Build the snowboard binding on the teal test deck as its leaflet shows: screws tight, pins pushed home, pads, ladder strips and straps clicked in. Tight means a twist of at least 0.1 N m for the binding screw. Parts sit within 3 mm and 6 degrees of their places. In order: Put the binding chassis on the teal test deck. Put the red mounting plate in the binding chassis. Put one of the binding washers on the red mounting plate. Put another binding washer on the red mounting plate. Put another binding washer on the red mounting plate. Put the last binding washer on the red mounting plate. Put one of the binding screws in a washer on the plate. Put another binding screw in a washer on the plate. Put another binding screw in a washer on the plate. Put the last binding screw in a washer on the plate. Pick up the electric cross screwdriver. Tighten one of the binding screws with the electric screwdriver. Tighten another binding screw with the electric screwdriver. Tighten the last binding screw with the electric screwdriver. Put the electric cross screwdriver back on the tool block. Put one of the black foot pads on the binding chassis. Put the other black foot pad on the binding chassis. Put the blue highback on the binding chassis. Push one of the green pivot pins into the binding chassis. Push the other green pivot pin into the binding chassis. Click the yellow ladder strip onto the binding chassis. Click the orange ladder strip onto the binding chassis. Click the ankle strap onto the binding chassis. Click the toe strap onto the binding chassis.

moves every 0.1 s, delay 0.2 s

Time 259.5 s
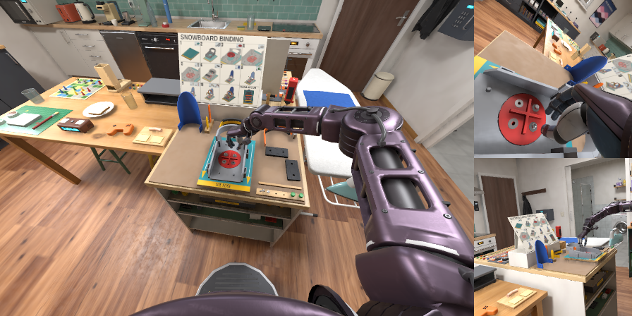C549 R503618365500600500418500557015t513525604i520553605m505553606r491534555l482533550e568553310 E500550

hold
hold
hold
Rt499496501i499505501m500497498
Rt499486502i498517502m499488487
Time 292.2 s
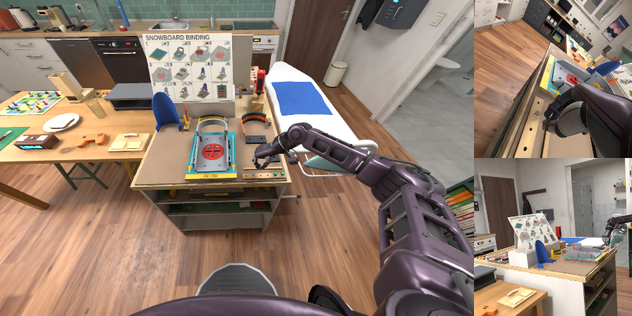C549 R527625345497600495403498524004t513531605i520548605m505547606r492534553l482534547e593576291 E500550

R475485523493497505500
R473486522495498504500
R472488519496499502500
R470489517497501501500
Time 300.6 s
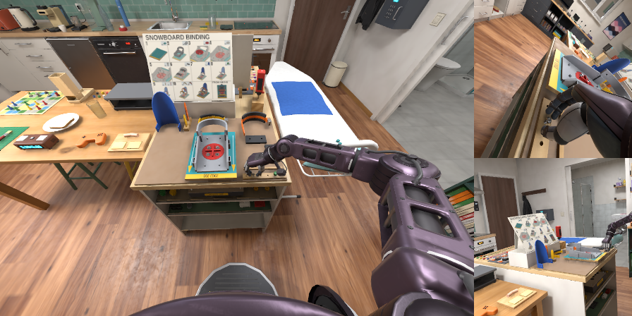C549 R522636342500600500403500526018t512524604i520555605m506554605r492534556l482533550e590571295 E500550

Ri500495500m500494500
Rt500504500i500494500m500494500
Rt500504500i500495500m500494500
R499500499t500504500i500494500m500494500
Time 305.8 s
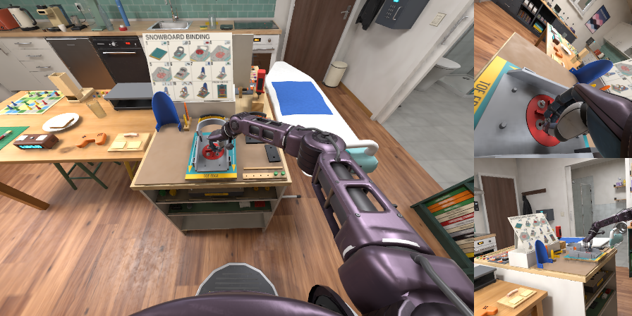C549 R483627367495600505409493540004t512530604i520547605m506545606r491534552l482533547e552570311 E500550

hold
hold
hold
R499500500
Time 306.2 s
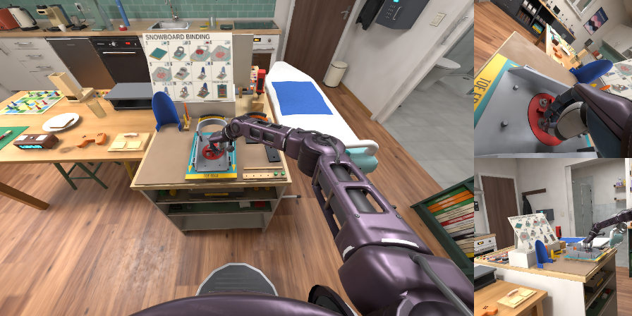C549 R483628367494600506409492540004t512529605i520547605m505545605r491534552l482533547e553571311 E500550

hold
R499500500
R500501500
hold
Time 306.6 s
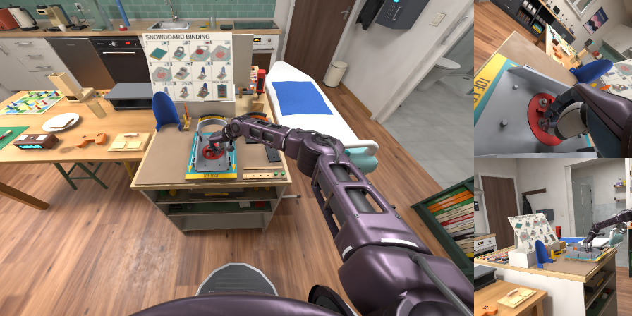C549 R483628368494600506409492540004t512529605i520547605m505545605r491534552l482533547e552571311 E500550

R499500499t501504498m500499499
hold
hold
hold
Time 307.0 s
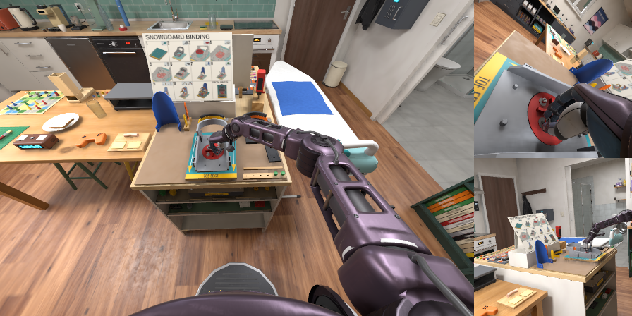C549 R483629368494600506409492540004t512530604i520547605m505545605r491534552l482533547e552572311 E500550

hold
R499500499
R499501499
hold
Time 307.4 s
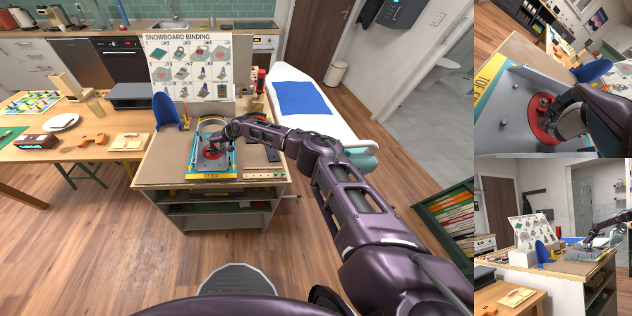C549 R483629368494600506409492540004t512530604i520547605m505545605r491534552l482533547e552572311 E500550

hold
hold
R500501499
R500502499t500503500m500499500
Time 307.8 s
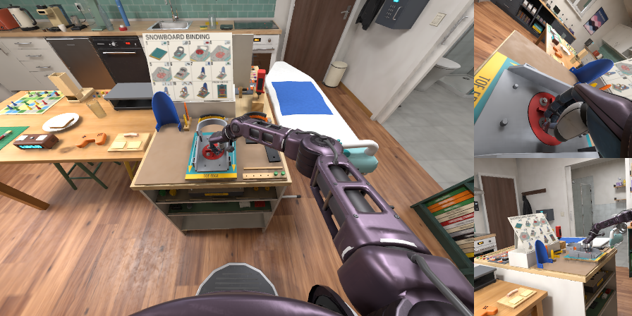C549 R483629368494600506409492540004t512530604i520547605m505545605r491534552l482533547e552572311 E500550

Rt500501500i500499500m500499500
R499500499t500499500i500501500m500501500
Rt500497500i500503500m500503500
Rt500496500i500504500m500505500
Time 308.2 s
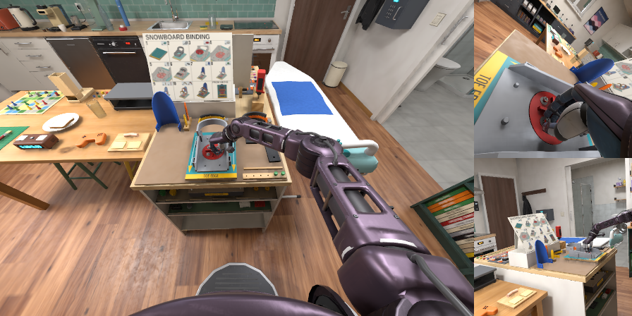C549 R483630368494600506409492540004t512529604i520548605m505545605r491534552l482533547e552572311 E500550

hold
Rt501500500i500503500m500506500r500500501
Rt500501500i500503500m500506500
Rm500506500
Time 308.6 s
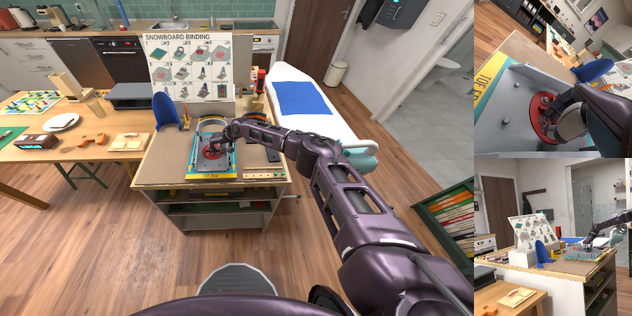C549 R483630368494600506409492540012t512525604i520551605m505548605r491534552l482533547e552572311 E500550

Rm500506501
Ri500502500
hold
hold
R499494500m499504502
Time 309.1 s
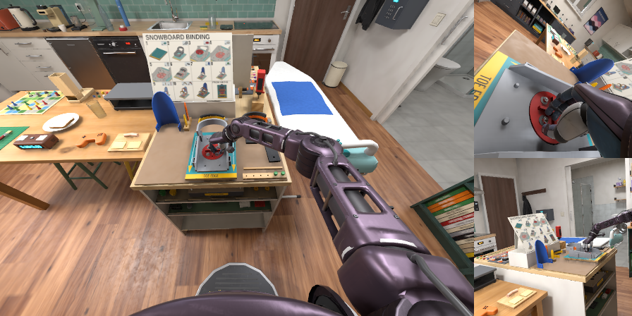C549 R483630368494600506409492540014t512527604i520553605m505553604r491534552l482533547e552572311 E500550

R499488499t500493500i500508501m499510502r500500501l500500501
R501481499501500499500t500481500i500518500m500520500r500500502
R506476499502501498500t500474500i500524500m501523499l500500501
R518476500503502495500m501517499l501500501
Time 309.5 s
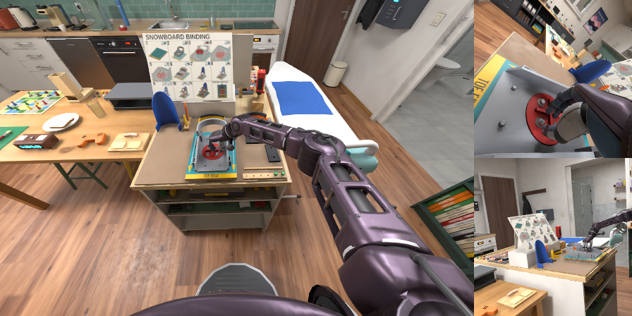C549 R483627368494600506409492540022t512524604i520558606m504559606r491534553l482533548e553571311 E500550

R530481500505504491500t501488500r500500501l501500501e524473500
R540484501507505488500l501500501
R544484501508505486500l500500501
R547485501509506486500t500499500r500499501l500500501
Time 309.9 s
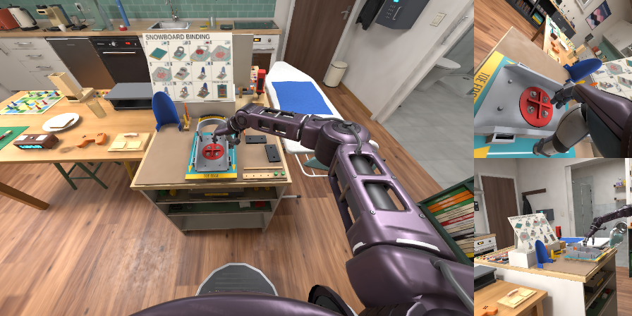C549 R493618368504599512410498544066t512500605i520579605m505579605r491534554l482533549e560562311 E500550

R548486502510506487500
R547488502511505487500
R547489502511504488500e528486487
R548491502512504488500e527488486
